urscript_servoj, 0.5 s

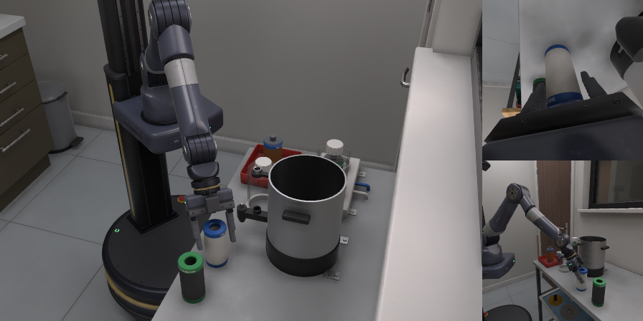R joints 20 52 77 -1 20 0, 649 -212 73, 48 -18 -86, 33 94 -1, 72. Torso joints 497. Base. Camera 1400 -700 957, -65 49 -59, 61 79 -1
servoj([0.3447, 0.9067, 1.3462, -0.0106, 0.3463, 0.0033])
rq_move(89)
set_torso([0.497])
set_base([0.000, 0.000, 0.0000])

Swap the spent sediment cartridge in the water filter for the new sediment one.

servoj([0.3449, 0.9056, 1.3465, -0.0101, 0.3478, 0.0027])
rq_move(149)
set_base([0.000, 0.000, 0.0002])
